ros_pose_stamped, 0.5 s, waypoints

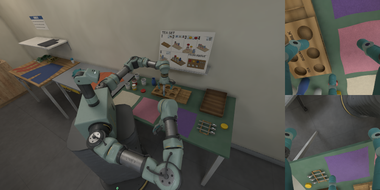R 410 -191 197, 0 0 -100, 0 100 0, 142, tips 0 -82 147, 71 41 147, -71 41 147. L 540 258 150, 0 0 -100, -40 -92 0, 102, tips 0 60 147, 50 -29 147, -50 -29 147. Base. Camera 271 -587 892, 6 75 -66, 97 -19 -13
right_pose: {position: {x: 0.4097, y: -0.1911, z: 0.1968}, orientation: {x: 0.000, y: -1.000, z: 0.000, w: 0.001}}
right_gripper: {position: 0.1421}
right_thumb: {thumb_x: 0.0000, thumb_y: -0.0818, thumb_z: 0.1467}
right_index: {index_x: 0.0707, index_y: 0.0408, index_z: 0.1467}
right_middle: {middle_x: -0.0707, middle_y: 0.0408, middle_z: 0.1467}
left_pose: {position: {x: 0.5401, y: 0.2584, z: 0.1500}, orientation: {x: 0.979, y: -0.206, z: -0.002, w: 0.000}}
left_gripper: {position: 0.1015}
left_thumb: {thumb_x: 0.0000, thumb_y: 0.0602, thumb_z: 0.1467}
left_index: {index_x: 0.0503, index_y: -0.0290, index_z: 0.1465}
left_middle: {middle_x: -0.0502, middle_y: -0.0289, middle_z: 0.1465}
base: {forward: 0.0000, left: 0.0000, turn_left: 0.000}

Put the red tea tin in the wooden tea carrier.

right_pose: {position: {x: 0.4094, y: -0.1913, z: 0.1969}, orientation: {x: 0.000, y: -1.000, z: 0.000, w: 0.001}}
left_pose: {position: {x: 0.5574, y: 0.2800, z: 0.1288}, orientation: {x: 0.962, y: -0.274, z: 0.000, w: -0.001}}
left_gripper: {position: 0.0849}
left_thumb: {thumb_x: 0.0000, thumb_y: 0.0538, thumb_z: 0.1467}
left_index: {index_x: 0.0430, index_y: -0.0253, index_z: 0.1465}
left_middle: {middle_x: -0.0421, middle_y: -0.0239, middle_z: 0.1465}
base: {forward: 0.0005, left: 0.0002, turn_left: -0.001}
